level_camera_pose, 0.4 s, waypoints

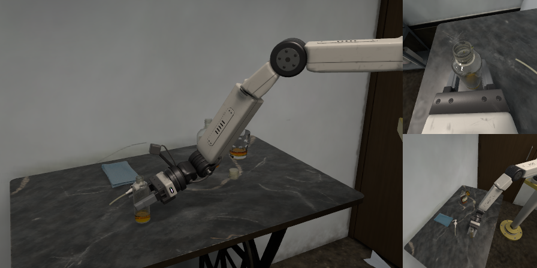R -162 457 802, -84 34 -41, -44 0 90, 36. Camera 527, 0 33 94, 100 1 0
R460614450416534459456500590036

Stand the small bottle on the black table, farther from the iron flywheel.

R459618450416534459456500590034
